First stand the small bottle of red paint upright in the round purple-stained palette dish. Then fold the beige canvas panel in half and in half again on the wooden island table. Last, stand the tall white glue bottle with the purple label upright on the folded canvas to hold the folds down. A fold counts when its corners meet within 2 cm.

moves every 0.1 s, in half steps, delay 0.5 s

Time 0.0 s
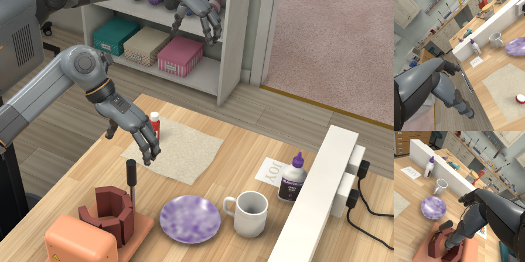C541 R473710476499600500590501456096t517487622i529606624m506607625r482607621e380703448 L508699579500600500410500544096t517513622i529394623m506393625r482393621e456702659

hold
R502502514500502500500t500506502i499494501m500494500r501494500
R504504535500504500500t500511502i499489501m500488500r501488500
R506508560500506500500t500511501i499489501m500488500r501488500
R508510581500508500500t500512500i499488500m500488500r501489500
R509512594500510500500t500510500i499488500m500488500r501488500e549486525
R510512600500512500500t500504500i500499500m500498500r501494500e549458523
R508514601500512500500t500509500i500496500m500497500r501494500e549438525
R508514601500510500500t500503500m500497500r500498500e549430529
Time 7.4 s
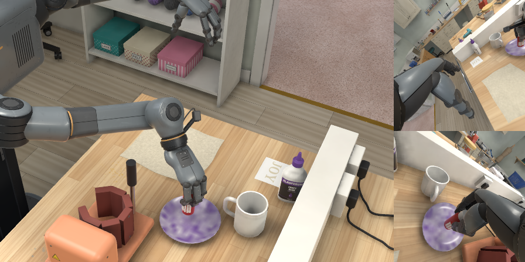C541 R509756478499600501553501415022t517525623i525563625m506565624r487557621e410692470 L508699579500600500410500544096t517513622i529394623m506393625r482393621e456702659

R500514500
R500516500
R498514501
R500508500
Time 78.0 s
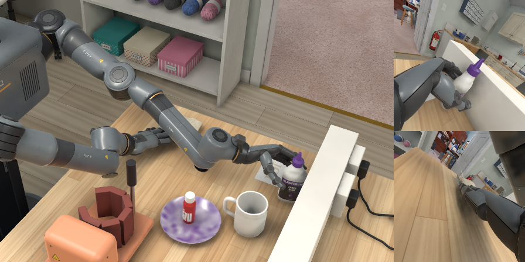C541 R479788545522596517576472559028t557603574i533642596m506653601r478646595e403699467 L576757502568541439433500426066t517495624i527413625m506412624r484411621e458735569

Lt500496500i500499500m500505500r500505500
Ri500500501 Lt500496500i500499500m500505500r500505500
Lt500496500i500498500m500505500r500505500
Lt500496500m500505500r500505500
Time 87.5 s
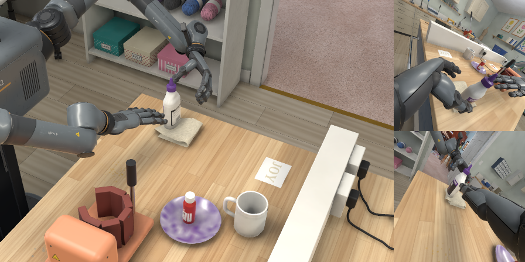C541 R467761536521597516576474559028t557603574i533642597m506653601r478644597e382680461 L507750589447542427418496557084t517504623i528403625m506403625r483403621e438702672

L541468524
L524480516
L509490507
hold
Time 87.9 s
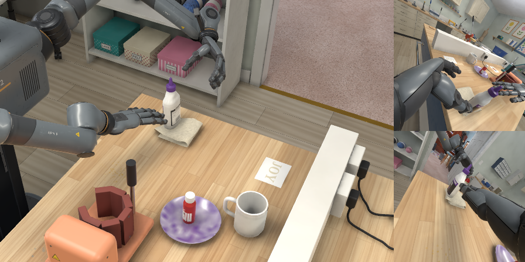C541 R467761536521597516577474559028t557603574i533642597m506653601r478644597e382680461 L519741598447542427418496557084t517504623i528403625m506403625r483403621e442701669

hold
hold
hold
hold
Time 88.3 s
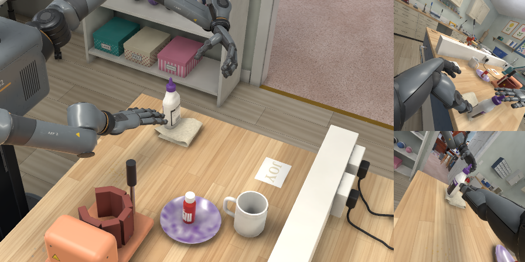C541 R467761536521597516577474559028t557603574i533642597m506653601r478644597e382680461 L524736602447542427418496557084t517504623i528403625m506403625r483403621e446701666

L500500500
hold
hold
hold
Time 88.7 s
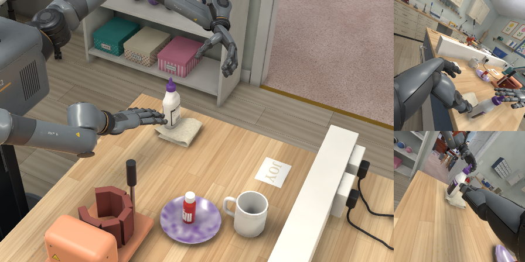C541 R467761536521597516577474559028t557603574i533642597m506653601r478644597e382680461 L524736602447542427418496557084t517504623i528403625m506403625r483403621e446701667

hold
hold
hold
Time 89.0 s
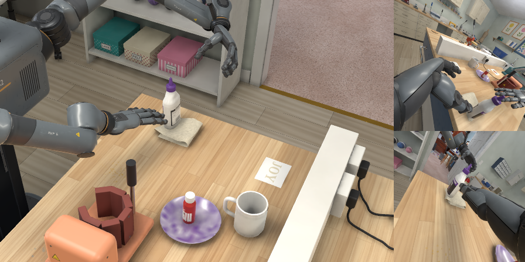C541 R467761536521597516577474559028t557603574i533642597m506653601r478644597e382680461 L525736602447542427418496557084t517504623i528403625m506403625r483403621e446701666

hold
hold
hold
hold
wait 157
done
